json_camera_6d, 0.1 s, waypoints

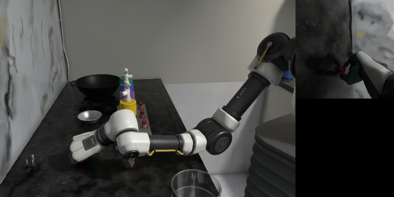R -219 201 802, -35 48 80, -85 20 -49, 6, tips 15 32 124, 15 62 125, 6 44 70, -10 40 61, -21 40 55. Base. Camera 503, 0 -93 -37
{"arm": {"position": [-0.219, 0.201, 0.802], "rotation": [0.399, 0.855, -0.331, -0.846, 0.204, -0.493], "gripper": 0.006, "thumb": [0.015, 0.032, 0.124], "index": [0.015, 0.062, 0.125], "middle": [0.006, 0.044, 0.070], "ring": [-0.010, 0.040, 0.061], "little": [-0.021, 0.040, 0.055]}, "base": [0.000, 0.000, 0.000]}

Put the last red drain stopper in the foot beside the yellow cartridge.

{"arm": {"position": [-0.206, 0.155, 0.790], "rotation": [0.348, 0.833, -0.431, -0.885, 0.139, -0.445], "gripper": 0.000, "thumb": [0.016, 0.040, 0.122], "index": [0.016, 0.053, 0.123], "middle": [0.006, 0.044, 0.066], "ring": [-0.010, 0.040, 0.059], "little": [-0.021, 0.040, 0.053]}, "base": [0.000, 0.000, 0.000]}
